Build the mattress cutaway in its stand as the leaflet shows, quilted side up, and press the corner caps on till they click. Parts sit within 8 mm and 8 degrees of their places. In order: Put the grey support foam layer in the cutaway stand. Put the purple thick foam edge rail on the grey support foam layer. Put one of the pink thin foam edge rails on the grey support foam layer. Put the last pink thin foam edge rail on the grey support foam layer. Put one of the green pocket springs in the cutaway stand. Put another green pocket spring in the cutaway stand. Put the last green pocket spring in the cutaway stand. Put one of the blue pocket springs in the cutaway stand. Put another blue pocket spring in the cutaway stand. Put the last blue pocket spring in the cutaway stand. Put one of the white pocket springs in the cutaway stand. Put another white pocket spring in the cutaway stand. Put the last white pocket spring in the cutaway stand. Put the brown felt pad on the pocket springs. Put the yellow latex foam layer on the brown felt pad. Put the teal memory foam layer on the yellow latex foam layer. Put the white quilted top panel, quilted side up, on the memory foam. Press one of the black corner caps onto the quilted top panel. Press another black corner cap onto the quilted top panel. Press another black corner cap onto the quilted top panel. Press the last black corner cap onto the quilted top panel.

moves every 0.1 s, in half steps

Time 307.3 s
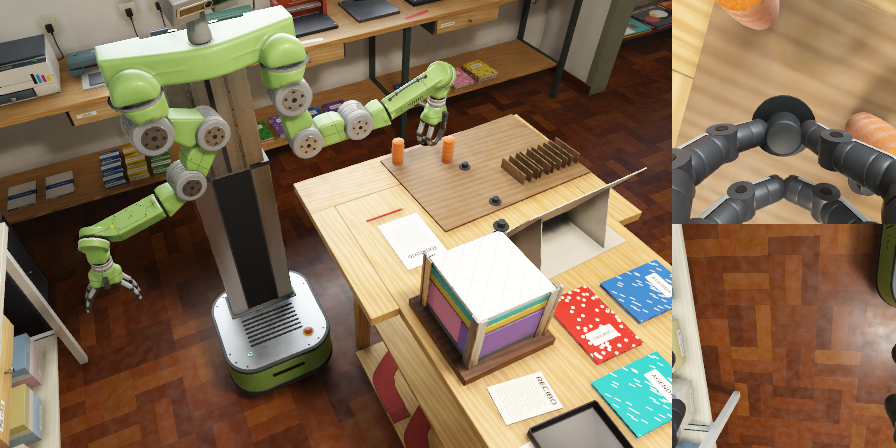C545 R307819493488599492591514539126t518426647i518574647m482574647r482426647e377739538 L568770613493600501570504572016t518515646i518484646m482494643r482506643e502727587

L504476388497496507500
L505478387
Re500502500 L505480387498498504500e499458457
Re500504500 L505480387498498504500e501466458
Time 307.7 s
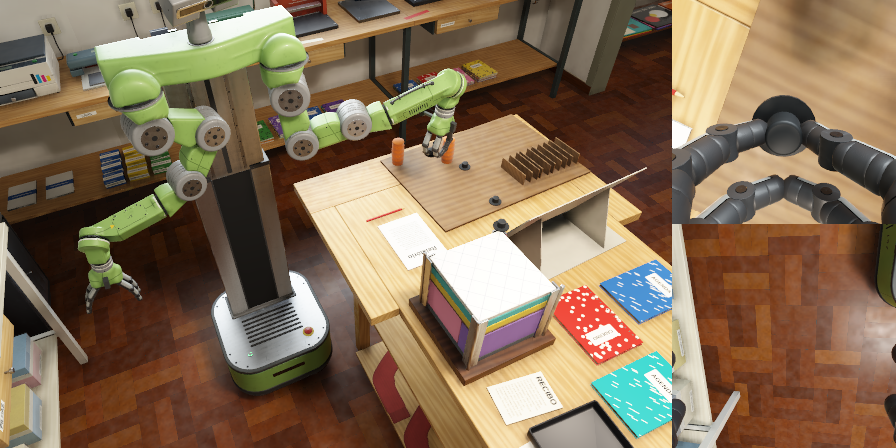C545 R307819493488599492591514539126t518426647i518574647m482574647r482426647e377739538 L570765590490600500568506573016t518515646i518484646m482494643r482506643e502720578

Re500504500 L504480388499496503500e503478459
L502482390e506494459
L500480391498498501500
L498480390498498501500
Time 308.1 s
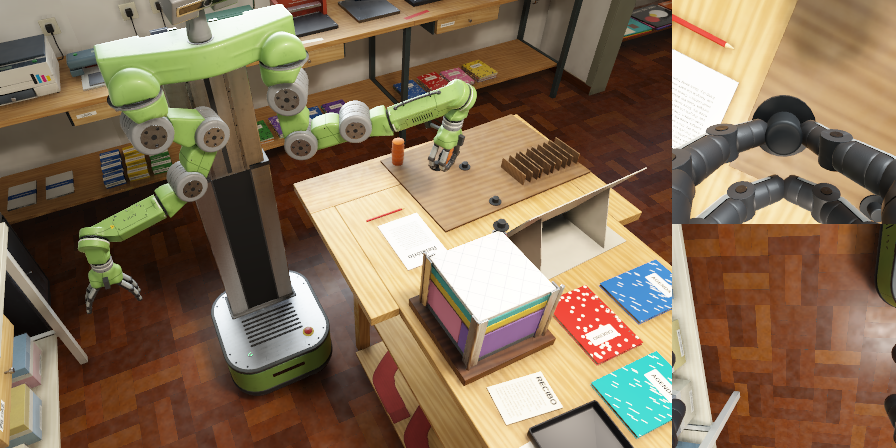C545 R307819493488599492591514539126t518426647i518574647m482574647r482426647e377740538 L571762567489599500567507574016t518515646i518484646m482494643r482506643e503716569

L495478390e503486459
Re499496498 L491478392499498498500e503496459
L489478391498496497500
L484476392
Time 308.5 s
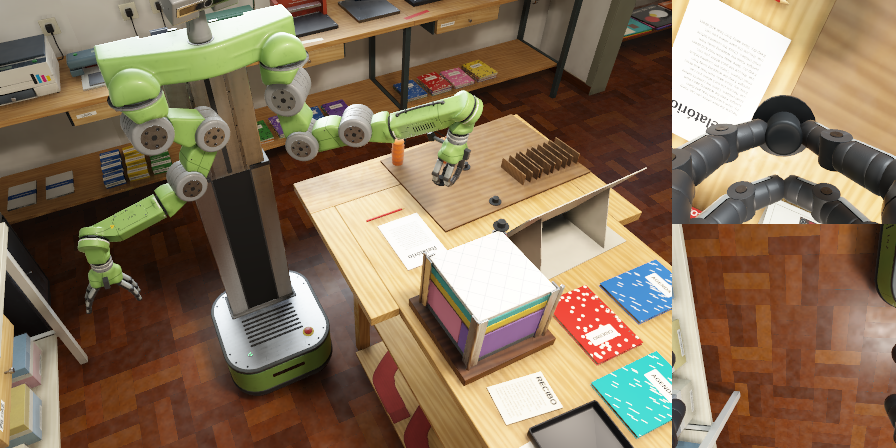C545 R307819493488599492591514539126t518426647i518574647m482574647r482426647e377740538 L570758547489599500565507575016t518515646i518484646m482494643r482506643e503714560

L481474394498498497500e496488459
L478472394498498497500e498490455
L477474395498496497500
L474472394498498494500
